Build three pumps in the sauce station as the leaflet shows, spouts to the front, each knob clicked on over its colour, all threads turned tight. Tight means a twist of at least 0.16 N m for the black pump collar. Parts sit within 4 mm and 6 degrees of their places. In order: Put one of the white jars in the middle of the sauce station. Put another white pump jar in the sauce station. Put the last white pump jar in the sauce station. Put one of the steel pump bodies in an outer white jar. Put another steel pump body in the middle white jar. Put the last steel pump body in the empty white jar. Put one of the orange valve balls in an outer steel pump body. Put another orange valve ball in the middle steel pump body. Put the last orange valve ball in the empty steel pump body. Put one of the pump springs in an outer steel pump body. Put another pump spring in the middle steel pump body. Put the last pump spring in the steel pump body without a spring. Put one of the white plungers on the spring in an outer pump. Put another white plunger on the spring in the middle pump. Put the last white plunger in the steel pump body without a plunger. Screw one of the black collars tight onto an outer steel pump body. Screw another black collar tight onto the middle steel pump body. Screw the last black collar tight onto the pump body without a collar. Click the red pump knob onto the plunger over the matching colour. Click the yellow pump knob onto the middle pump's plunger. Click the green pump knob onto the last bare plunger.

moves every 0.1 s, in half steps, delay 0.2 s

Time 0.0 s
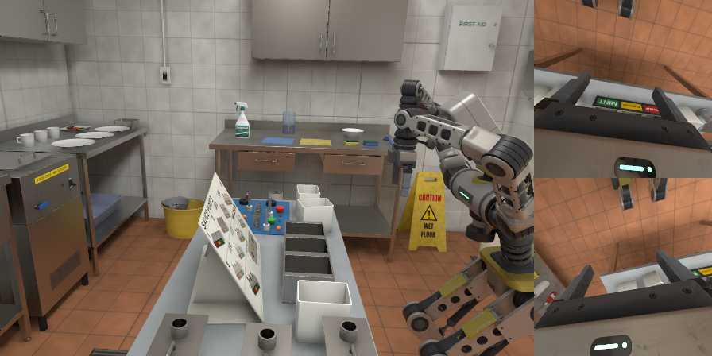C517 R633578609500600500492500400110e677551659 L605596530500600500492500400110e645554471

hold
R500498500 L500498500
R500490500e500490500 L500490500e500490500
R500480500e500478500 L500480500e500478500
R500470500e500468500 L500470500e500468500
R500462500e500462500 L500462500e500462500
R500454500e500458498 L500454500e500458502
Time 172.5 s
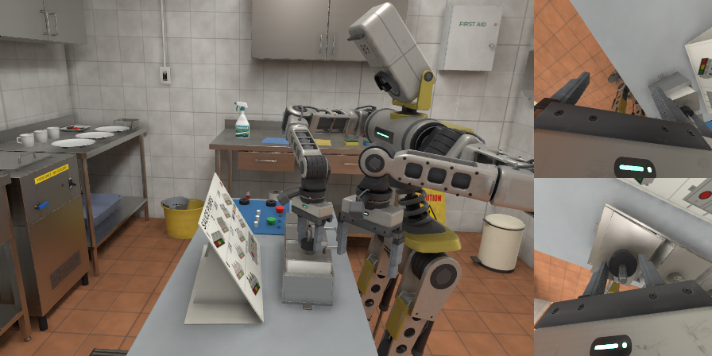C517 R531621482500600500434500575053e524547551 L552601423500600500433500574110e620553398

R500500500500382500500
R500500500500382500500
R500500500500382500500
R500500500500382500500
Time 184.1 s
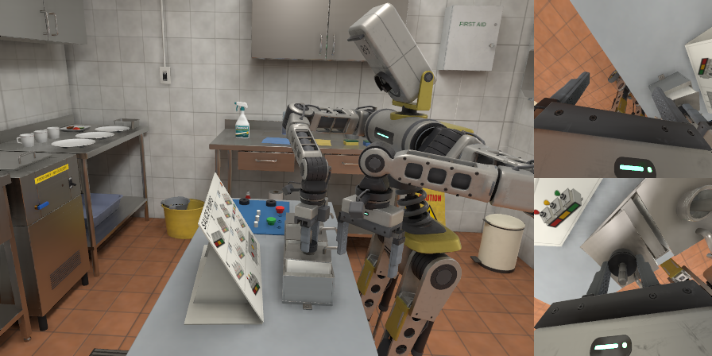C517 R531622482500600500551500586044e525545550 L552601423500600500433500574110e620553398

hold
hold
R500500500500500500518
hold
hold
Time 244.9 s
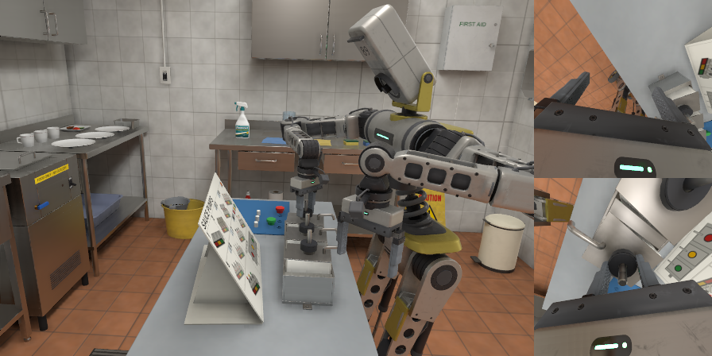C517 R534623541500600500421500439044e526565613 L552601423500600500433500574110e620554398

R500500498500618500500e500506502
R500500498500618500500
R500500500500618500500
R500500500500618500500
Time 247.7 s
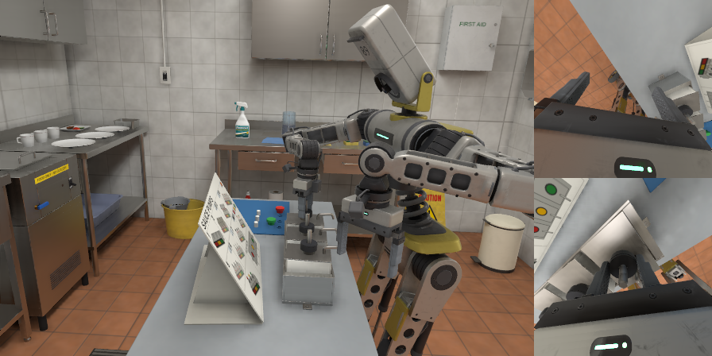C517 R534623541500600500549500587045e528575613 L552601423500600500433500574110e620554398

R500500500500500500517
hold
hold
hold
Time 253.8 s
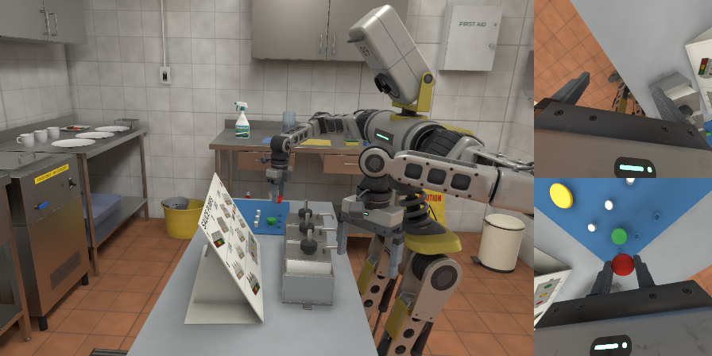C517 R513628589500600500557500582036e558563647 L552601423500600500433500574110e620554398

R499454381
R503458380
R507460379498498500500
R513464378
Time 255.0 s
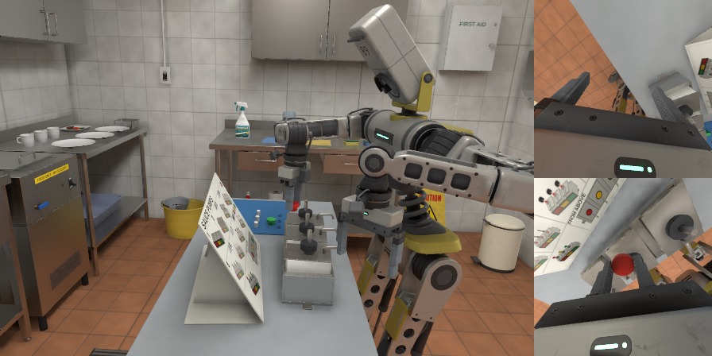C517 R523605509500600501555499584036e518562584 L552601423500600500433500574110e620554398

R531490401498498500500
R522500427
R514510454
R506508480
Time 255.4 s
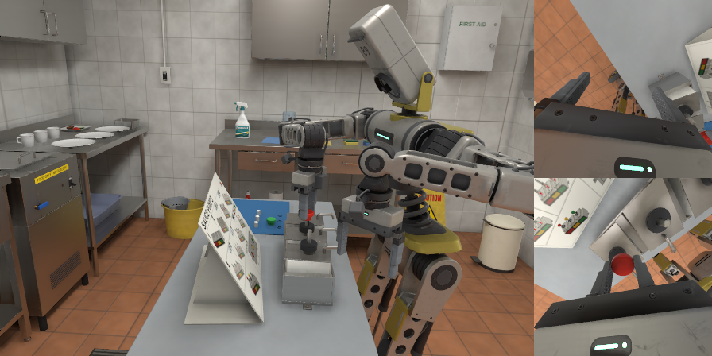C517 R530603485500600501554499584036e522558556 L552601423500600500433500574110e620554398

R501504496
hold
R498500500
hold
hold
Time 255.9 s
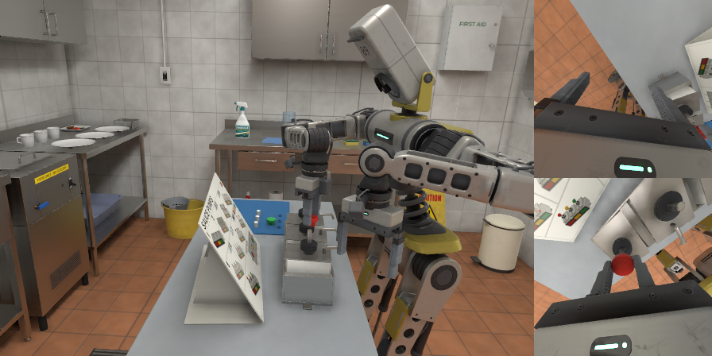C517 R531604482500600500554500584036e523559553 L552601423500600500433500574110e620554398

hold
R500510500
R500518498
R500520498
R500518500
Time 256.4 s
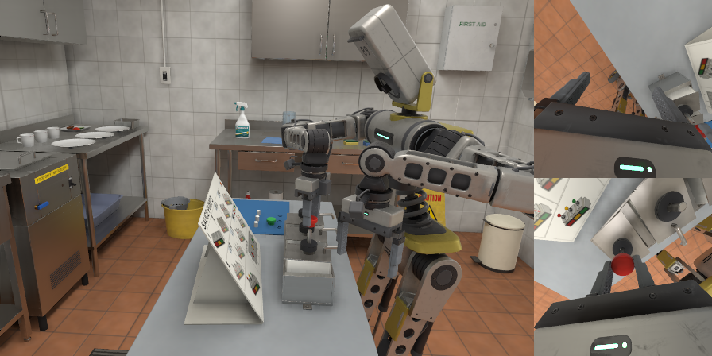C517 R531605482500600500554500584036e523559553 L552601423500600500433500574110e620554398

R500518500
R500518500
R500518500
R500518500
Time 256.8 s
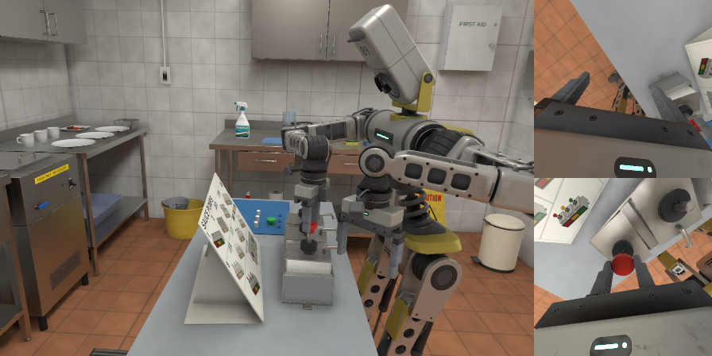C517 R531609482500600500554500584036e524561554 L552601423500600500433500574110e620554398

hold
hold
R498510500
R498504500
R498500500
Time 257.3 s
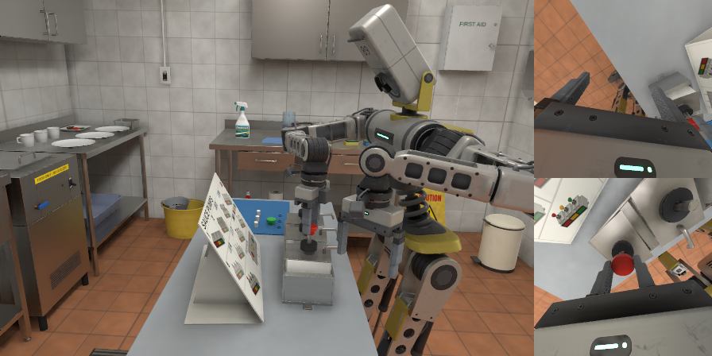C517 R531610482500600500554500584036e524562554 L552601423500600500433500574110e620554398

R500498500
hold
R500498500
hold
hold
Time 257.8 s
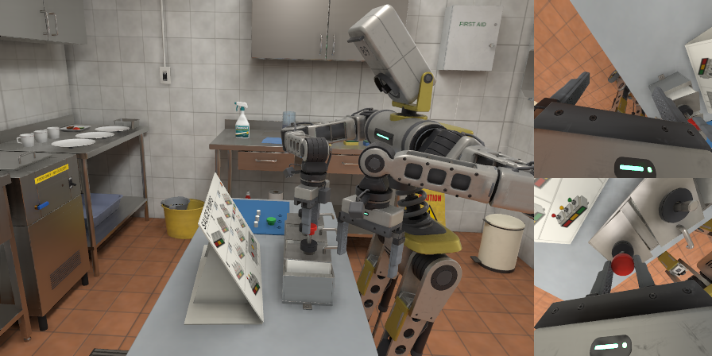C517 R531610482500600500554500584036e524562554 L552601423500600500433500574110e620554398

R500500500500500500514
hold
hold
hold
hold
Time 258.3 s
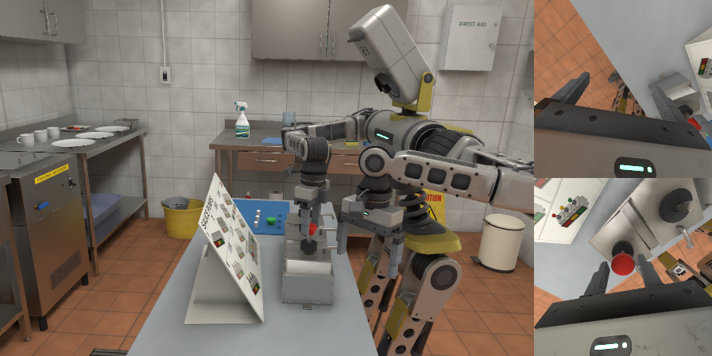C517 R531610482500600500554500584050e524562554 L552601423500600500433500574110e620554398

hold
R500476500
R496452509
R477452544
R457468582
R444486605e473488607
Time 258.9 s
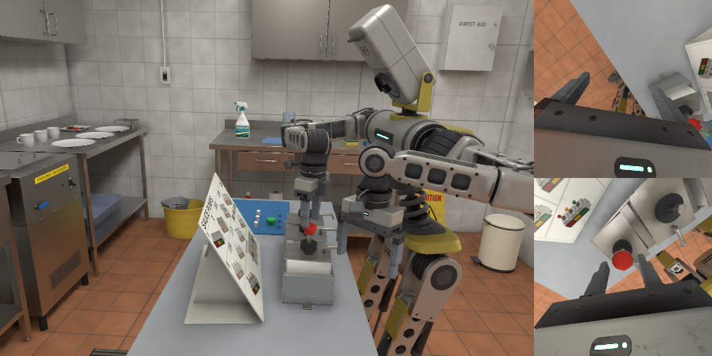C517 R530603484500600500554500584050e523559554 L552601423500600500433500574110e620554398

R442498612500500500504e481486613
R440506612e491492613
R440512614 Le500504500
R440520614
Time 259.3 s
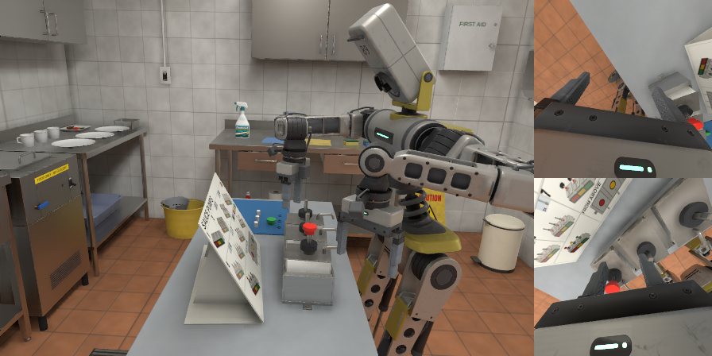C517 R518601507500600500554501584054e518556575 L552601423500600500433500574110e620554398

R442526612
R441530610500502500500
R443538610
R443544608
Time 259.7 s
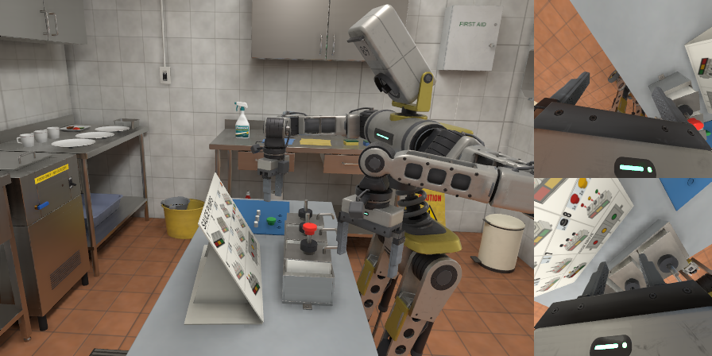C517 R505605531500600499554501584054e520558599 L552601423500600500433500574110e620554398

R445548607502502500500
R444548605
R444550605500502502500
R446554603e528506541
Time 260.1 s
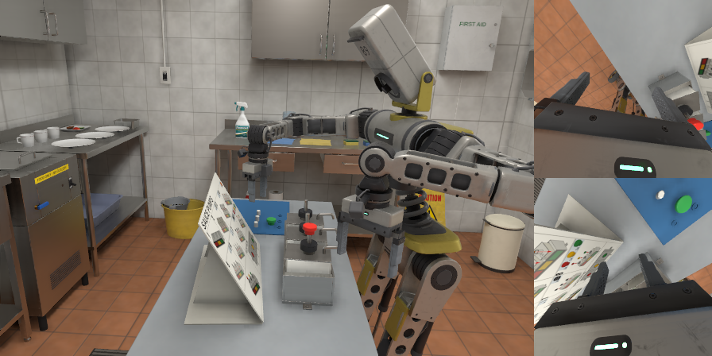C517 R493615555501600500555500583054e527562617 L552601423500600500433500574110e620554398

R448556602500502500500
R450554596
R454548584500502502500
R466536565
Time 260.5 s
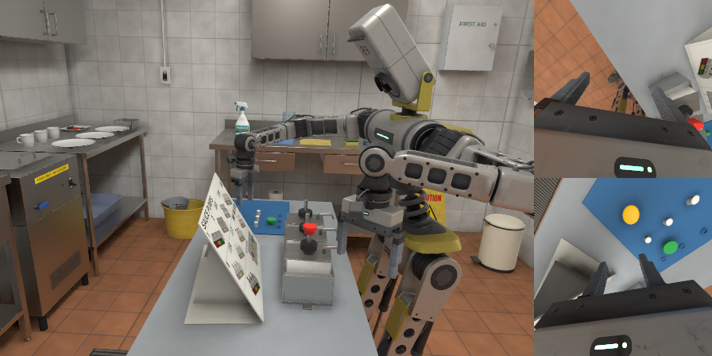C517 R481627578501600499557500582054e533564626 L552601423500600500433500574110e620554398

R479524542
R490512519
hold
R498500500
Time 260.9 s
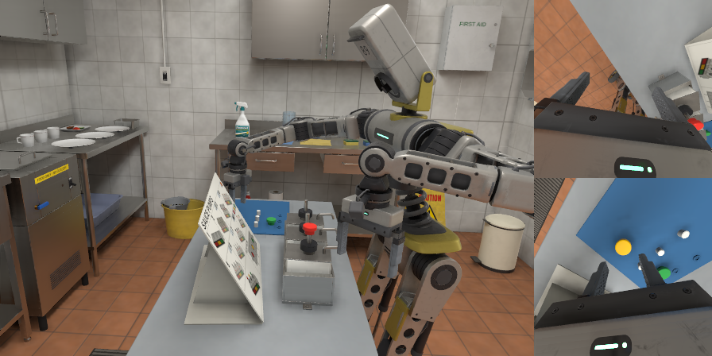C517 R475634590500600499557501582054e535566628 L552601423500600500433500574110e620554398

hold
R500502500
R500514498
R500530500
R500544500
R502554500
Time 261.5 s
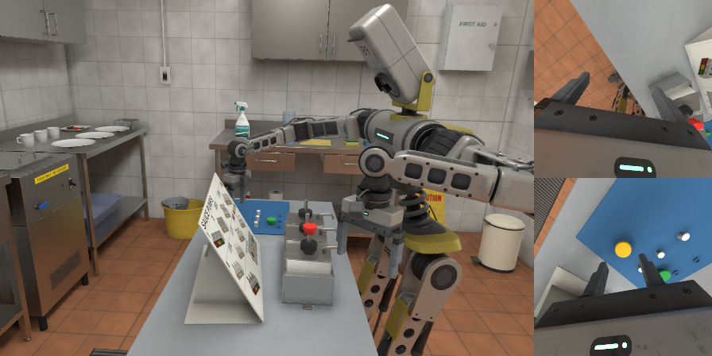C517 R474636590500600499557501582054e535567627 L552601423500600500433500574110e620554398

R500554500
R500552500
R500540500
R500528500
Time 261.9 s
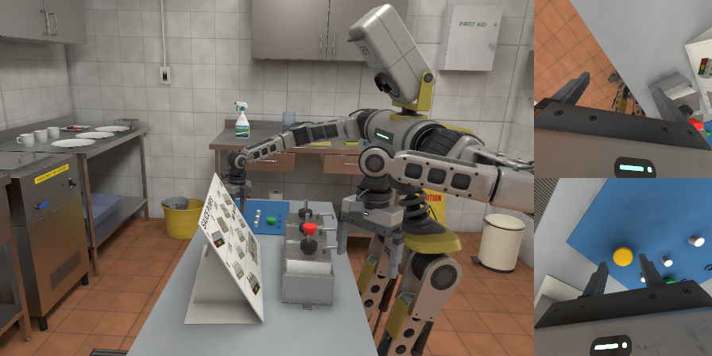C517 R474646590500600499557500582054e535572625 L552601423500600500433500574110e620554398

R500514500
R500506500
R500500500
hold
